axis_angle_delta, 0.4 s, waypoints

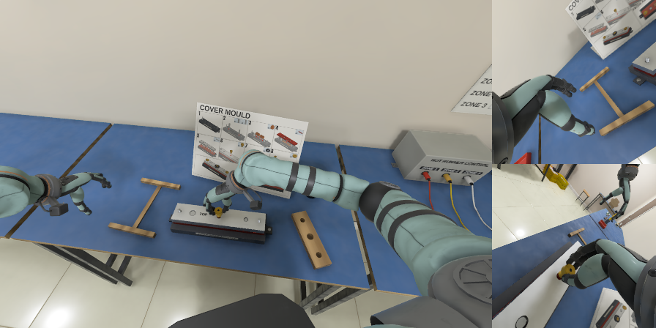R 417 -35 101, -2 5 -100, 24 97 4, 17, tips 13 25 104, 21 54 105, 5 55 105. L 500 275 171, 1 -7 -100, -92 39 -4, 70, tips 13 2 104, 20 -81 105, 5 -81 106. Base. Head -16 45. Camera 100 -21 649, 64 -19 -74, -27 -96 2

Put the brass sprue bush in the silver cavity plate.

right position: 0.1 0.2 -0.5; rotation: -0.20 -0.64 -0.74 0.4; gripper: 0.3; thumb: 0.2 2.0 -0.7; index: -0.2 -1.0 -0.3; middle: 0.0 -0.9 -0.4
left position: 0.0 0.0 0.0; rotation: 0.97 -0.24 -0.03 0.1; thumb: 0.0 0.0 0.0; index: 0.0 -0.1 0.0; middle: 0.0 0.0 0.0
base: 0.0 0.0 0.0
